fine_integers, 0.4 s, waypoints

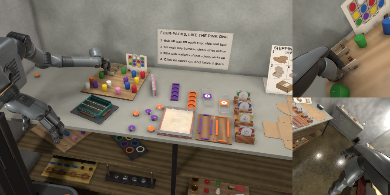R 494 -341 1317, 0 0 -100, 100 0 0, 96, tips 17 -13 122, 29 106 123, 6 107 125, -18 107 121. L 282 793 840, 0 0 -100, -12 -99 0, 0, tips 16 -41 123, 24 -55 125, 6 -55 125, -13 -41 62. Base. Camera 935 -901 1883, -17 79 -58, 98 19 -3
49439,-34076,131700,22225,22203,-3,9600,1683,-1269,12194,2906,10596,12350,560,10699,12461,-1797,10679,12108,28154,79274,83954,31353,-1876,-10,0,1636,-4110,12329,2421,-5509,12456,560,-5503,12459,-1323,-4061,6212,0,0,0

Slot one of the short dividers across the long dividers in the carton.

49442,-34062,131701,22222,22204,-5,9600,1682,-1267,12195,2905,10593,12350,560,10697,12462,-1797,10676,12109,28377,78514,88514,31335,-2290,4,0,1913,-5856,11669,2320,-4614,12107,560,-4686,12056,-1324,-4061,5912,-1,1,-2
